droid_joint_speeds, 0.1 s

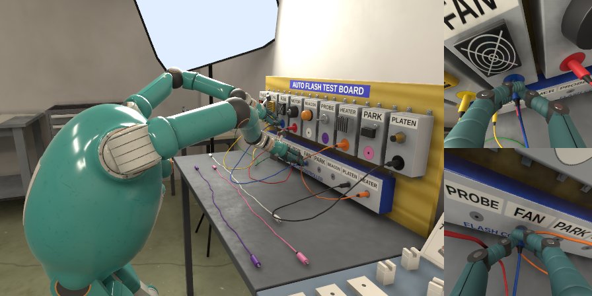R joints 128 10 -119 58 -119 56 -9, 721 83 79, 85 -10 -52, 11 -93 36, 0, tips 0 -7 144, 12 -3 143, -12 16 148. L joints 137 73 -119 95 -124 40 -35, 722 286 209, 84 5 -54, -17 -92 -35, 0, tips 0 8 144, 12 3 143, -12 -14 147. Torso joints 422. Base. Camera 44 -977 462, 30 92 -25, 95 -31 -2

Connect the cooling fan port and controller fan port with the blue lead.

[-0.11, -0.06, 0.01, -0.29, 0.05, -0.10, -0.19, 1.00, 0.000, 0.032, -0.021, 0.000, -0.024, -0.004, 0.000, -0.031, -0.011, -0.07, -0.10, 0.02, -0.16, 0.04, -0.06, -0.03, 1.00, 0.000, -0.032, -0.022, 0.000, 0.015, -0.012, 0.000, 0.021, -0.021, 0.000, 0.000, 0.000, 0.00]
